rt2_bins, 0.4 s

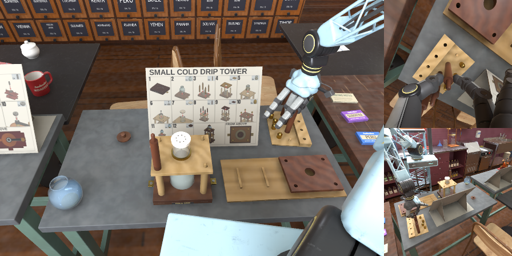R 745 -131 118, 0 0 -100, -65 76 0, 18, tips 0 -21 176, 30 125 157, 0 20 179, -30 125 157. Camera -33 167 765, 70 9 -71, 13 -99 1

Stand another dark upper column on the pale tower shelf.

0 128 128 137 128 128 128 254 128 145 121 128 119 135 128 105 115 128 119 135
